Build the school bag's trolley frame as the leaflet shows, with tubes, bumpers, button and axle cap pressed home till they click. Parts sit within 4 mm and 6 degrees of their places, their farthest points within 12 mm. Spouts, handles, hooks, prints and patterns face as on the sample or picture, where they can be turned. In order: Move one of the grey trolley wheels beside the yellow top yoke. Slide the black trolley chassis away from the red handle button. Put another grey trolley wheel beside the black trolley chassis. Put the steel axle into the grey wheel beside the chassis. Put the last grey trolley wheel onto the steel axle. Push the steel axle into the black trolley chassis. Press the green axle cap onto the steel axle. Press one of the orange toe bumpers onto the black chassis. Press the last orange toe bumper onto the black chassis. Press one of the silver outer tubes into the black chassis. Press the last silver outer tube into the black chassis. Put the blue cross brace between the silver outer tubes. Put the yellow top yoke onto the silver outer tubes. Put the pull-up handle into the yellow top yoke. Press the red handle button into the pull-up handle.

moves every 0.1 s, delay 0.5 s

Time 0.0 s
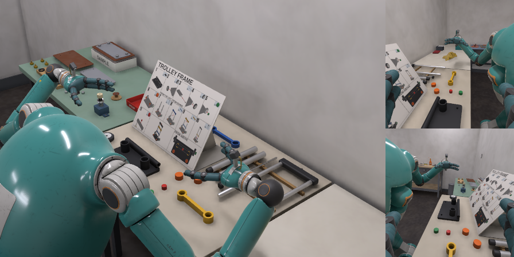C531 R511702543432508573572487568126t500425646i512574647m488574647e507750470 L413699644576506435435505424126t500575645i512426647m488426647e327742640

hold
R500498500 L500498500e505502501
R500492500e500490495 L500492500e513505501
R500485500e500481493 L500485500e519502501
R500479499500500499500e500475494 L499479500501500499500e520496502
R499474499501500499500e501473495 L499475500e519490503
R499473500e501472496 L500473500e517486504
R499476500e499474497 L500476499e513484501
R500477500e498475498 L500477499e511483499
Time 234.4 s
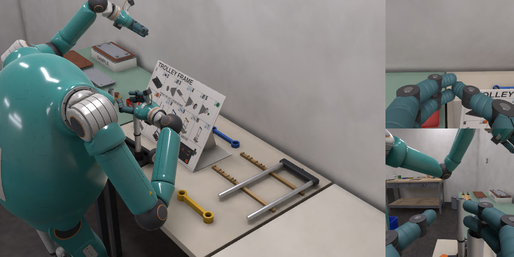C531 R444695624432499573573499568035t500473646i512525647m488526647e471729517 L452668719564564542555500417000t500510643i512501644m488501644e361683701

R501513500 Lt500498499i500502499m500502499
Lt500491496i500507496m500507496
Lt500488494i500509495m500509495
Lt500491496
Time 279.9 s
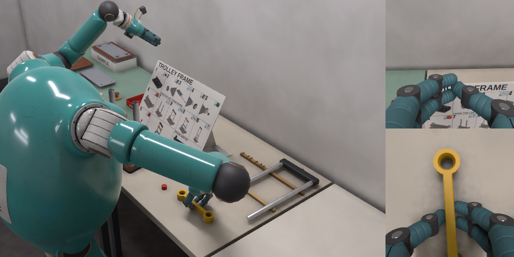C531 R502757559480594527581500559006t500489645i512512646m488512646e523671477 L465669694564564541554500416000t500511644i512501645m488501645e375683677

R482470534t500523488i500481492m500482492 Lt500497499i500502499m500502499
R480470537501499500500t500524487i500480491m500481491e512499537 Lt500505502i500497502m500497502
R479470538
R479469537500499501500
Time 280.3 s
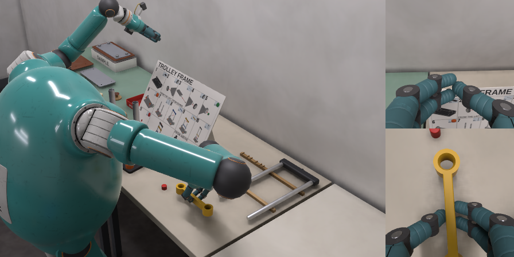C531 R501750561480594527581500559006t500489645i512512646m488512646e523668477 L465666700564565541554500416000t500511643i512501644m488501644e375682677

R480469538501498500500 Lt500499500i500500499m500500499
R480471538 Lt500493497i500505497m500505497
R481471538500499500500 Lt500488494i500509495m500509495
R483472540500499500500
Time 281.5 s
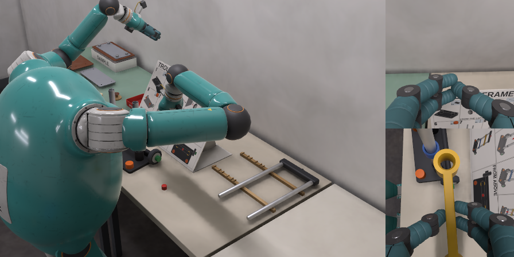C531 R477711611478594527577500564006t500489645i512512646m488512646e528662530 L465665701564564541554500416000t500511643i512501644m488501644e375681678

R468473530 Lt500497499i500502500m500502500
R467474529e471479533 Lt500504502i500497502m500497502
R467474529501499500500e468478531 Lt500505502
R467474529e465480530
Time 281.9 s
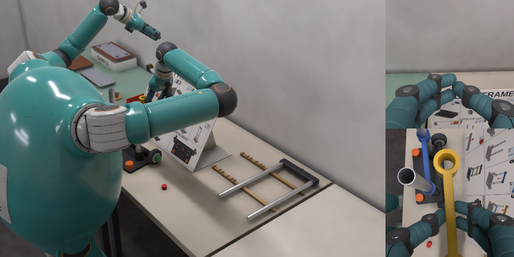C531 R468700629477594526576500565006t500489645i512512646m488512646e520655549 L465665701564564541554500416000t500510643i512501644m488501644e375681678

R469475528500499500500e464482527 Lt500500499i500501500m500501500
R474480524 Lt500493497i500505498m500505498
R480484518501499500500 Lt500488495i500509496m500509496
R490491509
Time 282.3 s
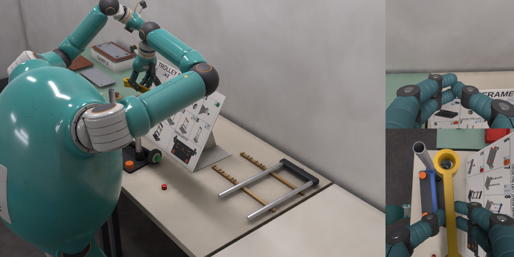C531 R453688642477594525575500567006t500489645i512512646m488512646e508647565 L465665701564564541554500416000t500511644i512501645m488501645e375681678

R497497502 Lt500497499i500502499m500502499
R500500500500500500500 Lt500504501i500497501m500497501
Lt500505501i500496501m500496501
Lt500504501
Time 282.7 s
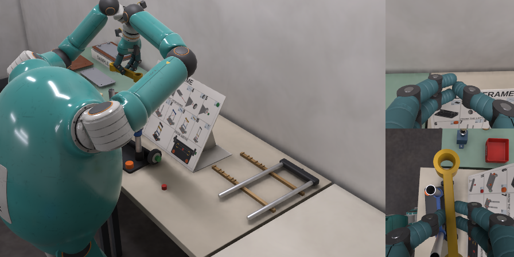C531 R440678654476594525573501568006t500489645i512512646m488512646e493640576 L465665701564565541554500416000t500511643i512501645m488501645e375681678

R500501498 Lt500499500i500501500m500501500
R500508489500500499500 Lt500492497i500506497m500506497
R500516479 Lt500488495i500509495m500509495
R500522472501500499500
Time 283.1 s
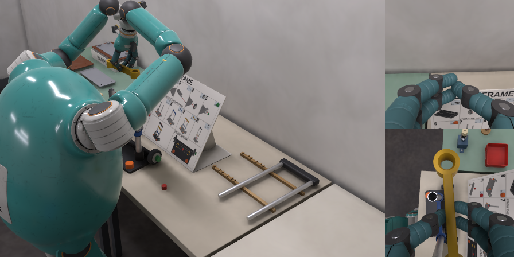C531 R439677655476594525573500568006t500489645i512512646m488512646e489638578 L465665701564564541554500416000t500511643i512501645m488501645e375681678

R499524472501500498500 L500500500t500497499i500502499m500502499
R499523480t500521489i500482492m500482492 Lt500504502i500497502m500497502
R500522491t500516492i500486494m500486494 Lt500505502i500496502m500496502
R500519497
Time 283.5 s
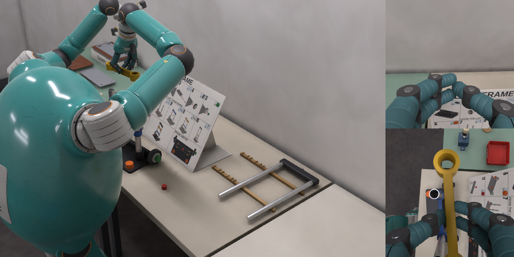C531 R439679652477594525573499568006t500489645i512512646m488512646e491639578 L465665701564564541554500416000t500510643i512501644m488501644e375681678

R500515499 Lt500500499i500501500m500501500
R500511500 Lt500493497i500506497m500506497
R500509500 Lt500488495i500509495m500509495
Rt500518491i500485494m500485494
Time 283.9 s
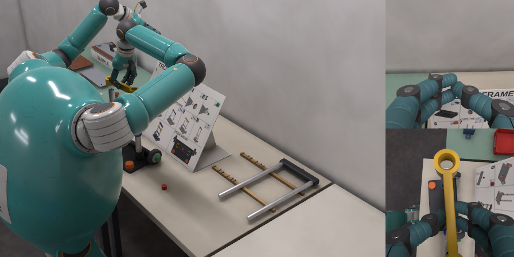C531 R439690642479594526573497568006t500489645i512512646m488512646e499644573 L465665701564564541554500416000t500511643i512501645m488501645e375681678

Rt500517492i500486494m500486494 Lt500497499i500502499m500502499
R500500501 Lt500505502i500497502m500497502
hold
R499501500 Li500497501m500497501
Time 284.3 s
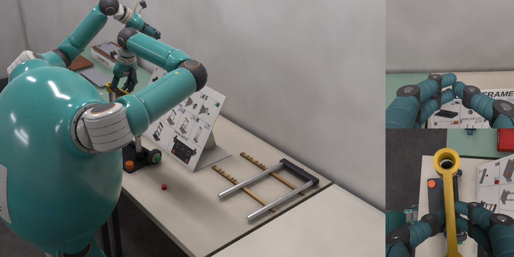C531 R439696641479594526573497568006t500489645i512512646m488512646e500648572 L465665701564564541554500416000t500511643i512501644m488501644e375681678

R499504500 Lt500499500i500500499m500500499
R500508500t500518491i500485494m500485493 Lt500493497i500505497m500505497
R500510500e500502501 Lt500488495i500509496m500509496
R500510500t500520490i500483493m500483493
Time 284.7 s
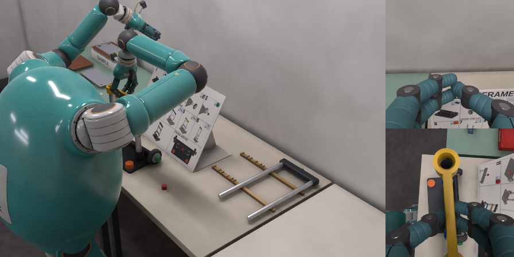C531 R439697641479594526573497568006t500489645i512512646m488512647e500649572 L465665701564564541554500416000t500511643i512501645m488501645e375681678

R500510501t500522489i500481492m500482492 Lt500497499i500502499m500502499
R500510501t500523487i500480491m500481491 Lt500504501i500497501m500497501
Lt500505502i500496502m500496502
Lt500504501
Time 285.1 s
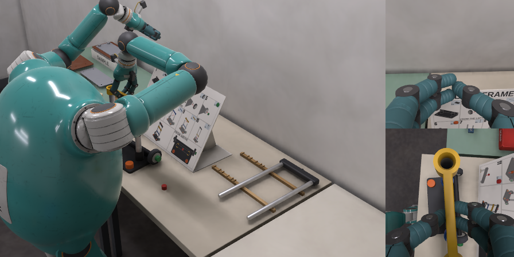C531 R439698641479594526573497568006t500489645i512512646m488512646e500650572 L465665701564564541554500416000t500510643i512501644m488501644e375681678

R500509500t500518491i500485494m500486494 Lt500499500i500501500m500501500
R500505500t500506498i500495499m500495499 Lt500492497i500506497m500506497
R500501501t500499500i500501500m500501500 Lt500488494i500509495m500509495
R500501501t500498500i500502500m500502500 Lt500490495
R499500501t500497500i500503500m500503500 Lt500497499i500502499m500502499
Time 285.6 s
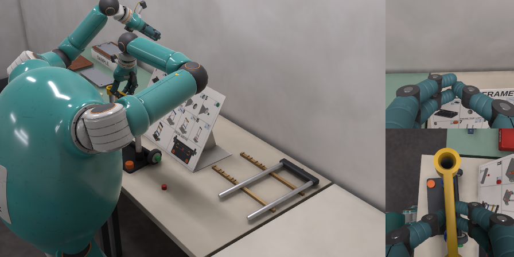C531 R439698641479594527573497568005t500489644i512512646m488512646e500650572 L465666701564565541554500416000t500512644i512500645m488500645e375681678

R500491500t500496500i500504500m500504500 Lt500505502i500497502m500497502
R500481500t500491500i500507500m500507500
R500477500 Li500497501m500497501
R500477500 Lt500499500i500500499m500500499
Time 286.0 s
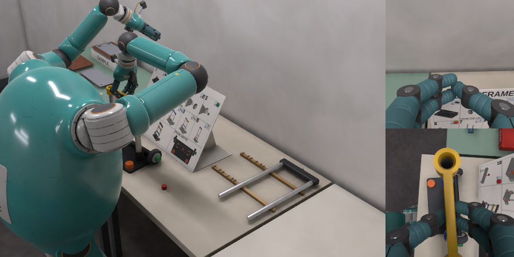C531 R439698641479594526573497568008t500488645i512513646m488513646e500649572 L465666701564565541554500416000t500510643i512502644m488502644e375681678

R500478500 Lt500493497i500505497m500505497
R501480500 Lt500488495i500509496m500509496
R500488500
R500496500 Lt500497499i500502499m500502499
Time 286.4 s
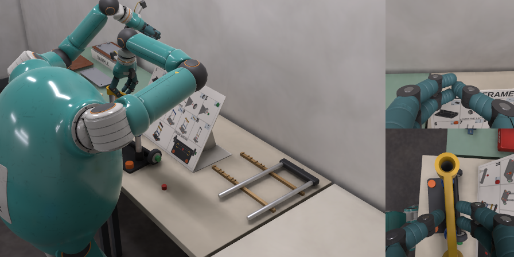C531 R438694641479594526573497568017t500483645i512517646m488517646e500647572 L465665701564564541554500416000t500512644i512500645m488500645e375681678

Lt500504501i500497501m500497501
Lt500505502i500496502m500496502
Rt500499501m500501501 Lt500504501
Rt500488504i500513503m500512503
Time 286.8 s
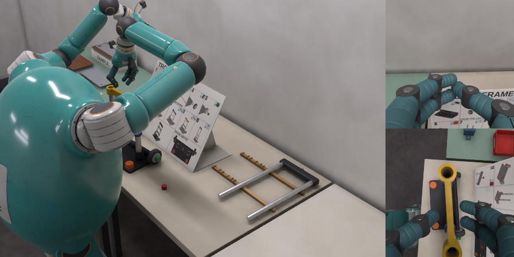C531 R439685641479594526573497568027t500477645i512521646m488521646e499642572 L465665701564564541554500416000t500510643i512501644m488501644e375681678

Rt500461502i500539502m500539502
Rt500436490i500563493m500565491
Rt500435479i500561485m500561485
Rt500454478i500547480m500547480
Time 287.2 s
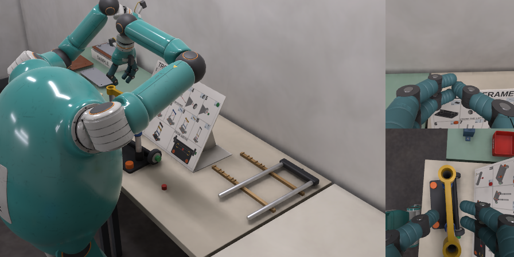C531 R439683641479594526573497568027t500477645i512521646m488521646e499641572 L465665701564564541554500416000t500512644i512500645m488500645e375681678

Ri500527483m500526484
Rt500491493i500514490
hold
Rt500494494
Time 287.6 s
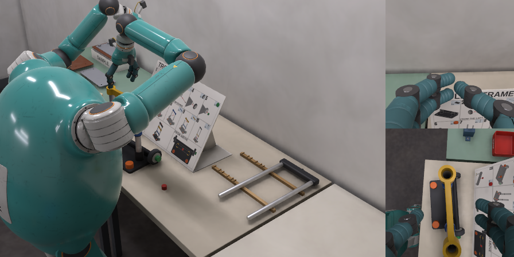C531 R439683641479594526573497568093t500444648i512554650m488554650e499641572 L465665701564564541554500416000t500514644i512499646m488499646e375681678

R505502498499502500500t500508506i500490506m500490506 Lt500495498i500504498m500504498
R517505492498507500500t500503502i500496503m500497502 Lt500489496i500508496m500508496
R529509486498511501500m500498501 Lt500488495i500509495m500509495
R538512481497515501500e527504475
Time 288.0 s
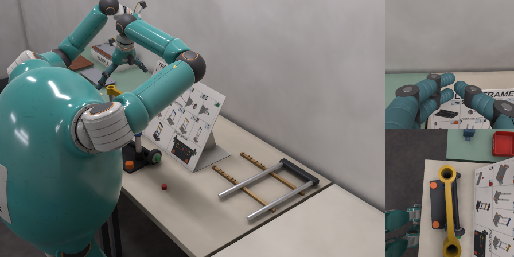C531 R439683641479594526573497568126t500403631i512600630m488601630e499641572 L465665701564564541554500416000t500514644i512498646m488498646e375681678

R543514479496517501500i500501499e527503472 Lt500497499i500503499m500503499
R543514478496517501500 Lt500504501i500498501m500498501
R543514478496517501500 Lt500505502i500497502m500497502
R543514478496517501500 Li500497501m500497501
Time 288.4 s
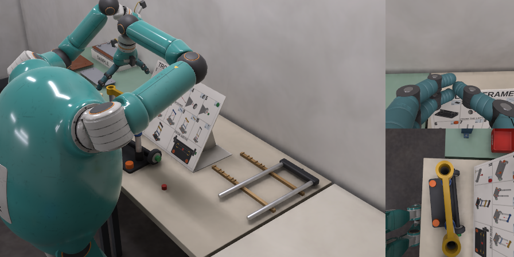C531 R442685640481595525576498565126t500403630i512597632m488597632e501642571 L465665701564564541554500416000t500511643i512501645m488501645e375681678

R543514479496517501500 Lt500501500i500499500m500499500
R543514479496517501500 Lt500493497i500505497m500505497
R544514479496517501500 Lt500488494i500509495m500509495
R543514478496517501500 Lt500489495i500508496m500508496
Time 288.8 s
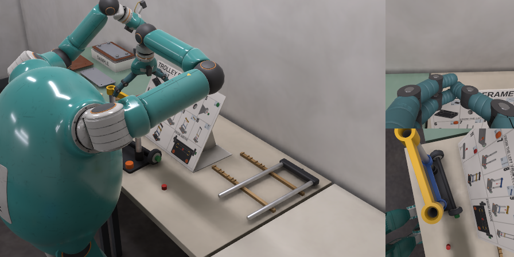C531 R460690631485596525589502545126t500401628i512599631m488598631e513644559 L465665701564564541554500416000t500510643i512501645m488501645e375681678

R543514478496517501500e511502470 Lt500497499i500503499m500503499
R544514479496517500500 Lt500504502i500497502m500497502
R544513479496517500500 Lt500505502
R543514478496518501500 Li500497501m500497501
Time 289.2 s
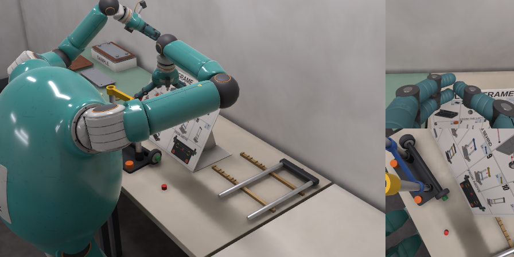C531 R479697621490597522598506519126t500401628i512598631m488598631e522648545 L465665701564564541554500416000t500512643i512500645m488500645e375681678

R543514478497518501500 Lt500501500i500499500m500499500
R544514479497517501500 Lt500493497i500505497m500505497
R544514479496517501500 Lt500488494i500509495m500509495
R543515478496517500500 Lt500489495
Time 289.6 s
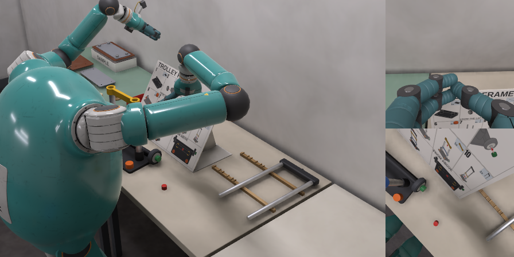C531 R498703612494598518599508493126t500401628i512598631m488598631e527650532 L465665701564564541554500416000t500510643i512501644m488501644e375681678

R542514478496517500500e502500485 Lt500493498i500505498m500505498
R542514479496517501500 Lt500500501i500500501m500500501
R540512481497515501500 Lt500505502i500496502m500496502
R532510484497512500500
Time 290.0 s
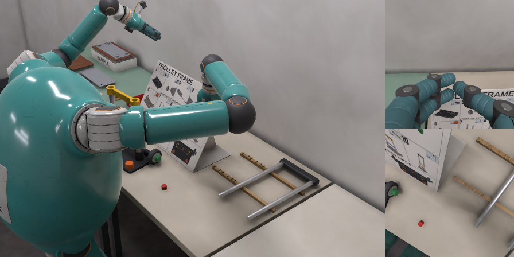C531 R518709602497599515594508466126t500401628i512598631m488598631e530652521 L465665701564564541554500416000t500512643i512500645m488500645e375681678

R521507489498509500500 Li500498501m500498501
R509503496 Lt500497499i500503499m500503499
Lt500490496i500508496m500508496
Lt500488495i500509495m500509495
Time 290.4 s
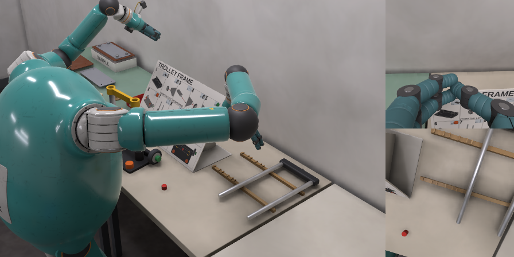C531 R537716592498600509581507442126t500401628i512598631m488598631e531653514 L465666701564565541554500416000t500509643i512501644m488501644e375681678

Lt500492497i500506497m500506497
R500500500 Lt500501500i500500499m500500499 B502498503
Lt500505502i500496502m500496502 B509492513
R501501500 B518484525
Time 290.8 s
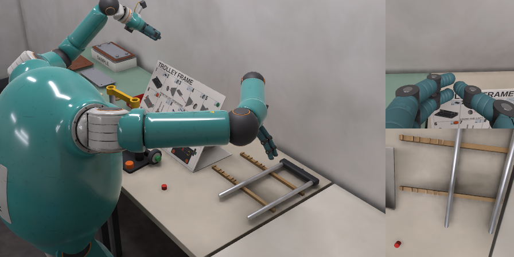C531 R546719587498600506573506432126t500401628i512598631m488598631e531655512 L465665701564564541554500416000t500513644i512499645m488499645e375681678

B525478534
Lt500497499i500503499m500503499 B526477535
Lt500490496i500508496m500508496 B521482528
Lt500488494i500509495m500509495 B511490516
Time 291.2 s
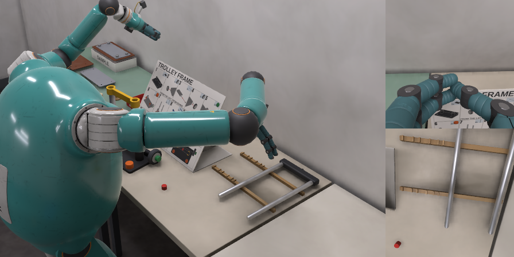C531 R546718588499600506573505432126t500401628i512598631m488598631e531655513 L465665701564564542555500416000t500509643i512502644m488502644e375681678

R496497500500500499500
Lt500498499i500502499m500502499
Lt500505502i500496502m500496502
Lt500505502
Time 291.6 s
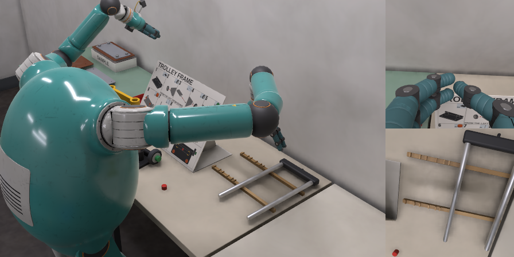C531 R556719600498600506579505439126t500401628i512598631m488598631e547655524 L464666705560565547562500421000t500513644i512499646m488499646e376681674

Li500497501m500497501
Lt500499500i500501500m500501500
Lt500492497i500506497m500506497
Lt500488494i500509495m500509495
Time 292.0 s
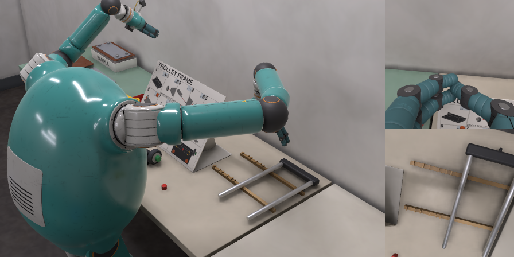C531 R557718604498600506581505442126t500401628i512598631m488598631e551655528 L463665707559564549564500423000t500509642i512502644m488502644e376681673

Lt500490495
Lt500495498i500504498m500504498
R508503498500502500500 Lt500502501i500499501m500499501
R519508495499506500500 Lt500505502i500496502m500496502
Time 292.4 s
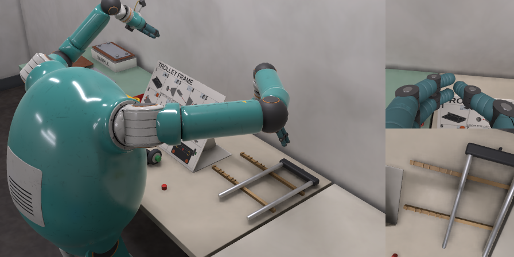C531 R558719604498600506581505441126t500401628i512598631m488598631e551655527 L463665707559564549564500423000t500513644i512499645m488499645e376681673

R531513492498509500500
R539517490497511500500 Li500498501m500498501
R543518489497512499500 Lt500496498i500504498m500504498
R544518489498513499500 Lt500489495i500508496m500508496
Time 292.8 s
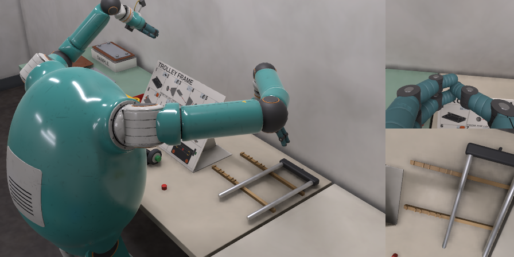C531 R558719604498600506581505441126t500401628i512598631m488598631e551655527 L463665707559564549564500423000t500509642i512502644m488502644e376681673

R538516490498511499500 Lt500488495i500509495m500509495
R530513492498509499500 Lt500491496
R519508495499506499500 Lt500499500i500501500m500501500
R508503498 Lt500505502i500496502m500496502
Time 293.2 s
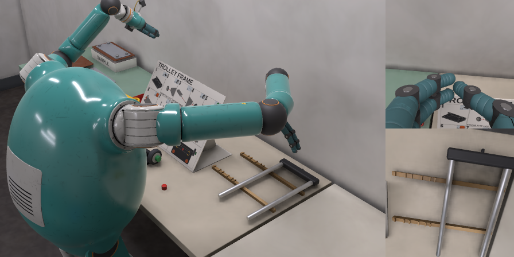C531 R570724601499600503573503432126t500401628i512598631m488598631e551657528 L463665707559564549564500423000t500513644i512499645m488499645e376681673

hold
hold
R500502501 Lt500499500i500501500m500501500
R499512501 Lt500492497i500506497m500506497
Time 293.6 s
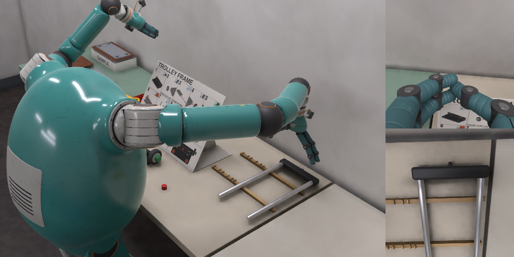C531 R587731596499600500561500420126t500401628i512598631m488598631e549662534 L463665707559564549564500423000t500509642i512502644m488502644e376681673

R497523502 Lt500488494i500510495m500510495
R497531503 Lt500490495i500508496m500508496
R497534504e495515510 Lt500497499i500502499m500502499
R497534504 Lt500505502i500497501m500497501
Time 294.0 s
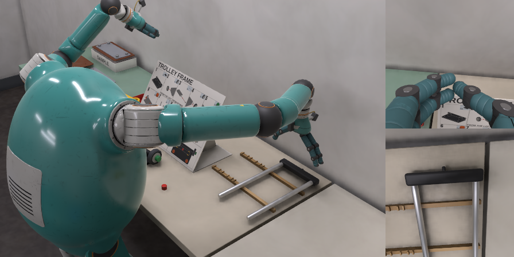C531 R589732596500600500559500419126t500401628i512598631m488598631e549662534 L463665707559564549564500423000t500513644i512499645m488499645e376681673

R497531503
R498526501 Li500497501m500497501
R499519501500499500500 Lt500499500i500501500m500501500
R500515500 Lt500493497i500505498m500505498
